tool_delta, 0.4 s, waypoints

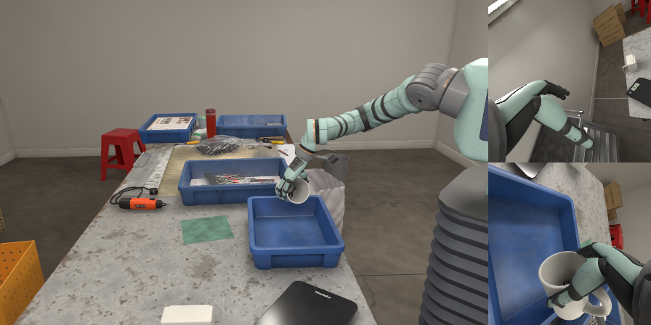R 148 481 1072, 10 92 38, -86 28 -43, 75, tips 13 -5 104, 17 85 105, 3 80 106. L 398 44 566, 0 100 0, 70 0 72, 81, tips 13 10 103, 18 -89 104, 3 -90 105. Camera 630, -1 34 94, 100 2 0

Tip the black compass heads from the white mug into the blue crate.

R509509505501471502484t502534500i500483503m500485499 L500500500500500500500
